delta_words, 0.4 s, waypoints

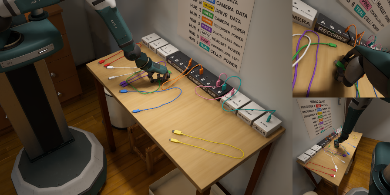R 19 902 1070, 1 100 6, 100 -1 4, 4, tips 17 33 106, 18 60 107, 6 45 63. Base. Camera 897, -3 68 73, 100 5 0

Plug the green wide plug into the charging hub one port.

R left 1 down 3 away 2 tipaway 11 cw 14 tipright 1 close 4t500505498i501495498m500500500 B499500500
